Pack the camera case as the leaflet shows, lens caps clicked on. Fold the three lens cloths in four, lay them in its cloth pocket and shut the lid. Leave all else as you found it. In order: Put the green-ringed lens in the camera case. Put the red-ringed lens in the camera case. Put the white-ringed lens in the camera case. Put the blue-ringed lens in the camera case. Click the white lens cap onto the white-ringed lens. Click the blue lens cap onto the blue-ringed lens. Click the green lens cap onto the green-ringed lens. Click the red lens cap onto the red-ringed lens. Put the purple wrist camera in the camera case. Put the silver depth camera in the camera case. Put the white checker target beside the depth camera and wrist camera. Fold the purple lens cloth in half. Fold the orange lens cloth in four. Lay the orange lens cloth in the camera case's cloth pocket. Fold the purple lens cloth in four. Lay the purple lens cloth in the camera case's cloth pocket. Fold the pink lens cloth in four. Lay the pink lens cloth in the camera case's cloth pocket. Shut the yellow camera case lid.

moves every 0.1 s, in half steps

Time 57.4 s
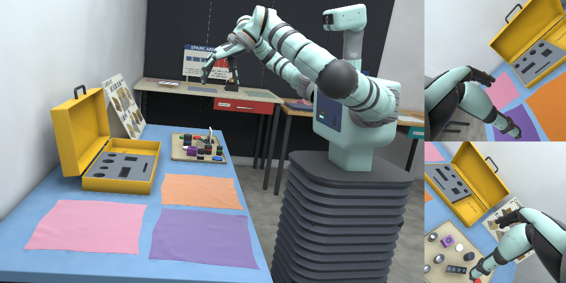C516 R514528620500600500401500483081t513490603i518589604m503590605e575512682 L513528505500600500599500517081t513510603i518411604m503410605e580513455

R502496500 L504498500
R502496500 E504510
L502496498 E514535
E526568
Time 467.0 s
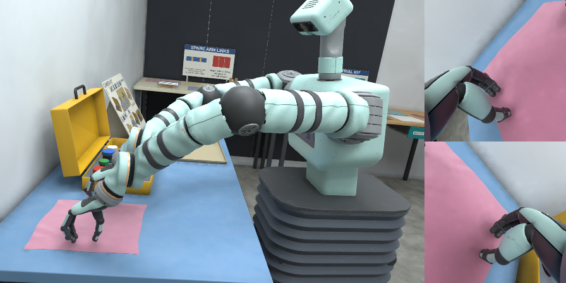C516 R438616476500600500400500491033t513517604i518562605m504562605e507546532 L442616429500600500600500509033t513483604i517438605m503438605e523529410

hold
R504496503
hold
hold
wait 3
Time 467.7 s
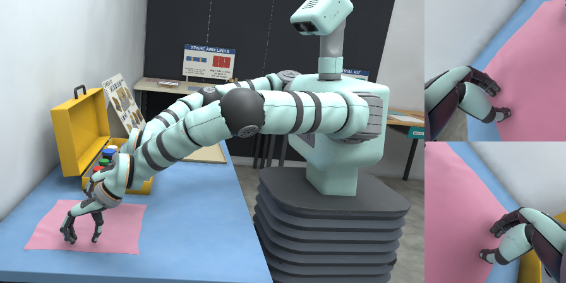C516 R438617476500600500400500491033t513517604i518562605m504562605e507546532 L442617429500600500600500509033t513483604i517438605m503438605e523529410

L506496503
hold
hold
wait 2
R504498503 L504500503
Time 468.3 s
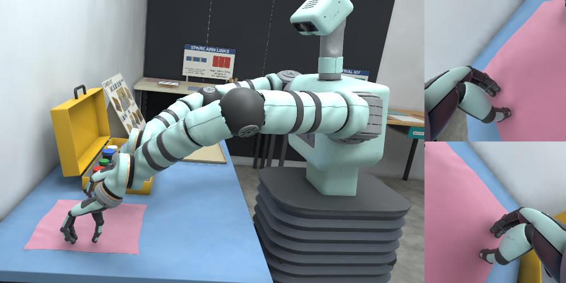C516 R438617476500600500400500491033t513517604i518562605m504562605e507546532 L442617429500600500600500509033t513483604i517438605m503438605e523529410

R504500503 L504502503
R505502505 L504500501
R505502505 L504498501
R503500505 L504498503
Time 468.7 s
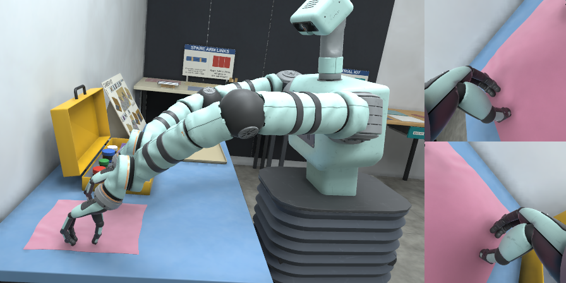C516 R438618476500600500400500491033t513517604i518562605m504562605e507547532 L442617428500600500600500509033t513483604i517438605m503438605e523530410

R504500503 L504500503
L504500503
L504502503
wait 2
Rt500505500i500496500m500495500 Lt500495500i500504500m500505500
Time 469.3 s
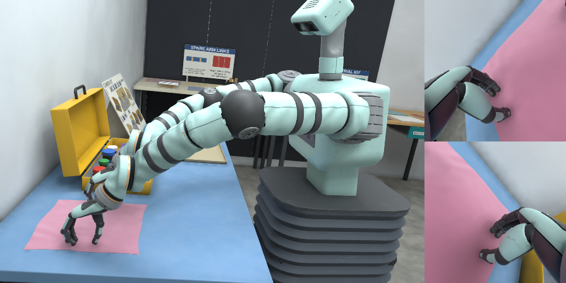C516 R438618476500600500400500491033t513517604i518562605m504562605e508547531 L442618429500600500600500509032t512483604i517438605m503438605e523530410

R503502505
Ri500496500m500495500 Li500504500
Rt500504500i500496500m500495500 Lt500496500i500504500m500505500
R502502502t500504500i500496500m500495500 Lt500496500i500504500
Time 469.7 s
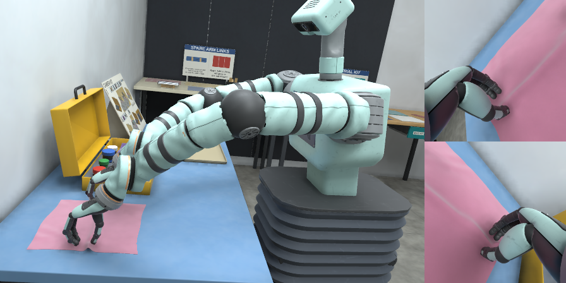C516 R438618476500600500400500491022t513521604i518557605m504556605e508547531 L443618429500600500600500509022t512479604i517444605m503444605e523530410

Rt500504500i500496500m500495500 Lt500496500i500504500m500505500
Rt500504500i500496500m500495500 Lt500495500i500505500m500505500
Rt500504500i500496500m500495500 Li500505500m500505500
Rt500504500i500496500m500495500 Lt501495500i500505500m500505500
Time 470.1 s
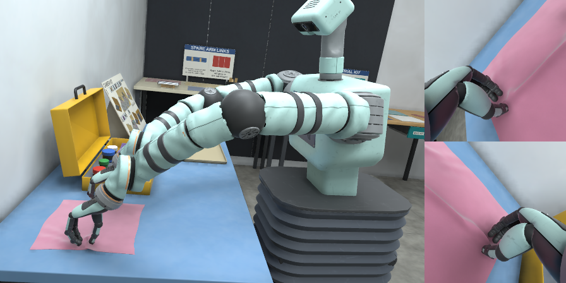C516 R438618476500600500400500491013t513525604i518552605m504550605e508547531 L443618429500600500600500509013t512475605i517449605m503450605e523530410

Rt500505500i500496500m500495500 Lt501495500i500505500m500505500
Rt500505500i500496500m500495500 Lt500495500i500505500m500505500
Rt500505500i500496500m500495500 L502502502t500495500i500505500m500505500
Rt500505500i500496500m500495500 Lt500495500i500506500m500505500
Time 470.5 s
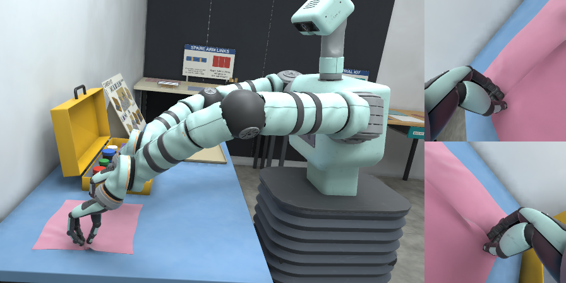C516 R438618476500600500400500491004t513529605i518547605m504544605e508547531 L442617429500600500600500509002t512470605i517454606m503456605e523530410

R502500502t500505500i500495500m500495500 Lt500495500i500506500m500505500
Rt500506500i500495500m500495500 L502502500t500494500i500507499m500506500
R504502503t500506500i500495500 Lt500496499i500503499m500501499
Rt500503499i500494498 Lt501490497i500506498m500503498
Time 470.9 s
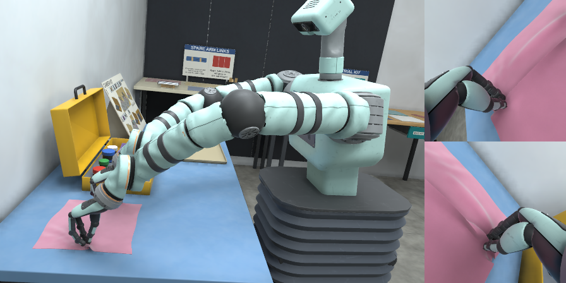C516 R438617476500600500400500491000t513531606i518544606m503541606e508547531 L442617429500600500600500509000t513468605i518460605m503459606e523530410

Rt500508497i500495498m500496498 Lt501484494i499508496m501506497
Rt501514495i499493497m500494497 Lt501482493i499509496m501507497
Rt501520493i499491496m501493496
R501502504t501521493
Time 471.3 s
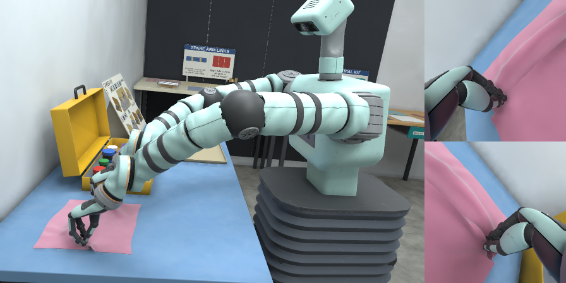C516 R438617476500600500400500491000t513531605i519540605m504539606e508547531 L442618429500600500600500509000t512461603i520463604m504461605e523530410

Rm501494497 Lt503489496i497506497
L504502503
Rt501519493
Ri496491496
Li497507497
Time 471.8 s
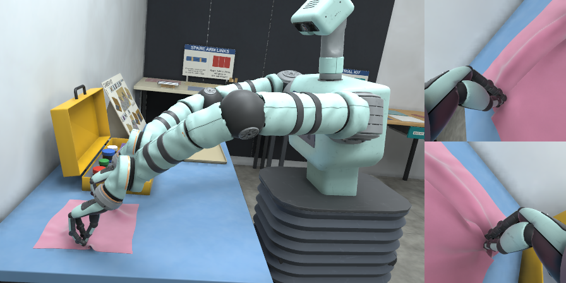C516 R438617476500600500400500491000t513532605i520541605m503539606e508547531 L442618429500600499600501509000t512461603i520462604m504461605e522530410

L504504503
Ri498490496
hold
hold
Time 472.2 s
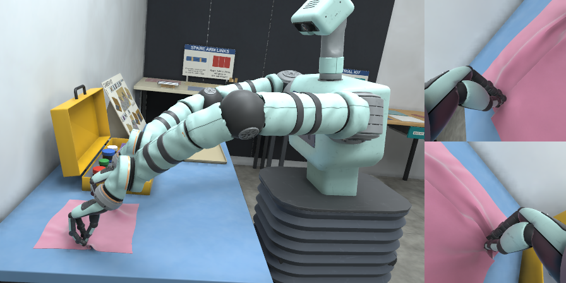C516 R438617476500600500400500491000t512533605i516542605m503539606e508547531 L442618429499600500600501509000t511461603i519462604m504462605e522530410

hold
L504502501
hold
R503502505
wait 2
L502494502
L504488501
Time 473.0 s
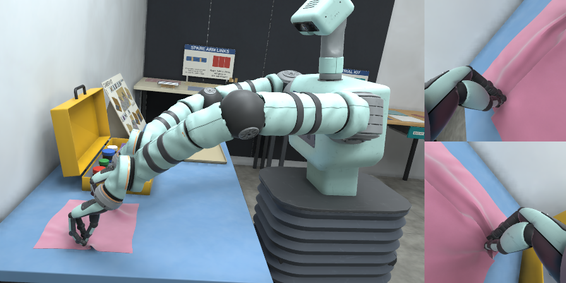C516 R438617476500600500400500491000t512533605i516542605m503538606e508547531 L442617429500600500600500509000t512461603i519462604m504462605e523530410

L504484501500500498500
L502482502
L502488502
hold
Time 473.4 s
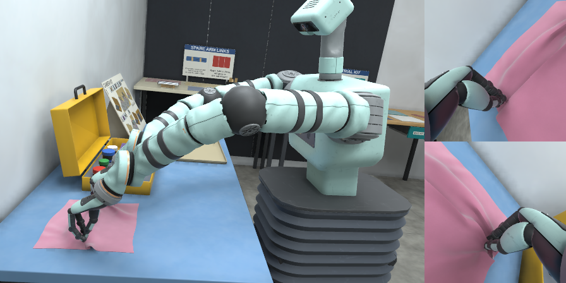C516 R438617476500600500400500491000t512533605i516542605m503538606e508547531 L442615428501600500600499509000t512461603i519462604m504462605e523528410

Lt501503501i499496501m500497500
hold
Li499497501
Li500498501
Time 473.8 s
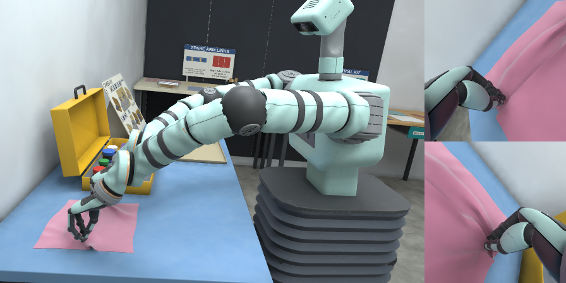C516 R438617476500600500400500491000t512533605i516542605m503538606e508547531 L442615428501600500600499509000t511461603i518459605m503459605e523528410

Lt501501500i501499500m499499500
L501498504m499499501
Lt500501500i500501500
Lt500501499i500501500
